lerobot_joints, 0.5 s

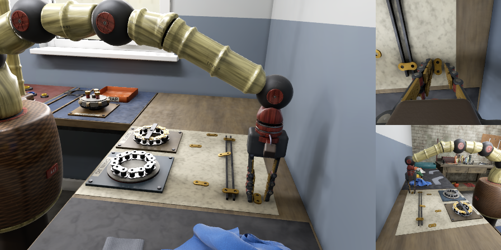R joints 5 66 12 37 0 65 -95, 858 -75 821, 0 0 -100, 100 -1 0, 31. Torso joints 208. Base. Camera 749 -735 1261, -13 92 -37, 99 15 4
{"j1.pos": 5.3, "j2.pos": 65.5, "j3.pos": 12.3, "j4.pos": 36.7, "j5.pos": 0.2, "j6.pos": 65.1, "j7.pos": -95.0, "grip.pos": 24, "t1.pos": 208.2, "forward.pos": 0.0, "left.pos": 0.0, "turn_left.pos": 0.0}

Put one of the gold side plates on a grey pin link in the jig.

{"j1.pos": 5.3, "j2.pos": 65.7, "j3.pos": 12.3, "j4.pos": 36.7, "j5.pos": 0.1, "j6.pos": 65.0, "j7.pos": -94.9, "grip.pos": 16, "t1.pos": 208.1, "forward.pos": -0.1, "left.pos": 0.0, "turn_left.pos": 0.0}
